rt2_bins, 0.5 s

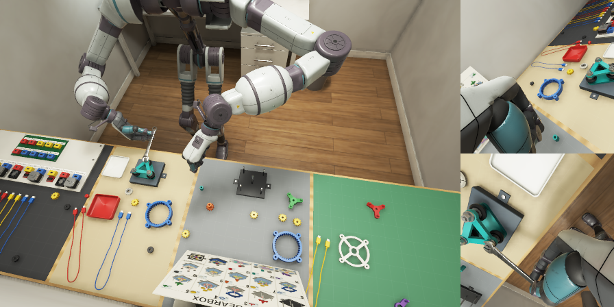R 501 -77 102, -3 100 -9, -7 -10 -99, 0, tips 22 48 153, 30 68 154, 6 65 154. L 653 205 173, 0 0 -100, -89 47 0, 0, tips 30 -54 100, 26 -60 154, 8 -54 93. Base. Camera 1069 439 984, -51 -13 -85, -18 98 -4

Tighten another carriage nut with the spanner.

0 112 120 142 127 127 133 255 128 128 129 128 129 129 128 129 129 128 128 128 128 128 128 255 128 128 128 128 128 128 128 128 128 128 128 128
